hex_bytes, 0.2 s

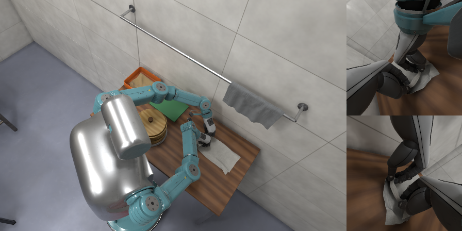R 257 1353 585, 1 100 -1, 98 -1 -18, 0, tips 16 43 122, 20 55 124, 4 54 123. L 287 1328 645, 0 100 0, -56 1 83, 0, tips 15 -43 123, 22 -55 125, 4 -55 124. Base. Camera 1372, 5 87 50, 100 -6 0

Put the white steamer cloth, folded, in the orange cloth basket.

7FA7E47FB800800800EF47F372684080E88E8287FE864826800800800800800800FFF800800800800800800800800800800800800
